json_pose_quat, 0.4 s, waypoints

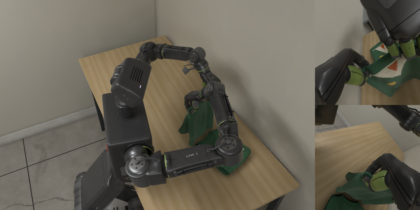R 333 123 258, 0 0 -100, -54 84 0, 2, tips 16 44 122, 17 62 125, 4 60 124, -13 56 122, -28 57 109. L 445 199 257, 0 -1 -100, -53 85 -1, 0, tips 11 -48 120, 20 -61 126, 3 -62 126, -13 -55 122, -28 -56 109. Base. Camera 14 -785 1261, 12 70 -71, 98 -20 -3
{"right": {"position": [0.333, 0.123, 0.258], "rotation": [0.001, -0.281, 0.960, 0.002], "gripper": 0.002, "thumb": [0.016, 0.044, 0.122], "index": [0.017, 0.062, 0.125], "middle": [0.004, 0.060, 0.124], "ring": [-0.013, 0.056, 0.122], "little": [-0.028, 0.057, 0.109]}, "left": {"position": [0.445, 0.199, 0.257], "rotation": [0.001, -0.278, 0.961, -0.003], "gripper": 0.000, "thumb": [0.011, -0.048, 0.120], "index": [0.020, -0.061, 0.126], "middle": [0.003, -0.062, 0.126], "ring": [-0.013, -0.055, 0.122], "little": [-0.028, -0.056, 0.109]}, "base": [0.000, 0.000, 0.000]}

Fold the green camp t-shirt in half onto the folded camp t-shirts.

{"right": {"position": [0.350, 0.097, 0.245], "gripper": 0.000, "thumb": [0.021, 0.078, 0.100], "index": [0.020, 0.036, 0.114], "middle": [0.005, 0.049, 0.120], "ring": [-0.013, 0.055, 0.122], "little": [-0.028, 0.058, 0.109]}, "left": {"position": [0.463, 0.172, 0.244], "rotation": [0.002, -0.279, 0.960, -0.004], "thumb": [0.021, -0.079, 0.100], "index": [0.020, -0.035, 0.114], "middle": [0.005, -0.046, 0.119], "ring": [-0.013, -0.054, 0.121]}}
